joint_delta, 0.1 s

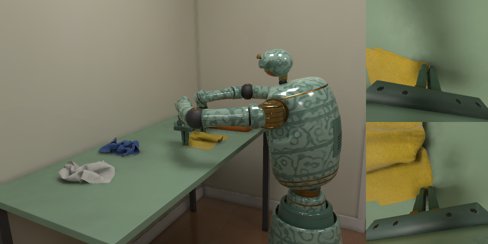R joints 105 16 -93 68 125 -107 -8, 617 -94 14, 0 -1 -100, 100 7 0, 8. L joints 101 25 -87 78 124 -112 1, 600 133 14, -1 0 -100, 100 3 -1, 6. Torso joints 204. Base. Camera -294 1541 548, 52 -82 -24, -85 -53 -5

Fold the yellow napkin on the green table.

R498499500498499501499498 L497501500501496503498502 B500500500
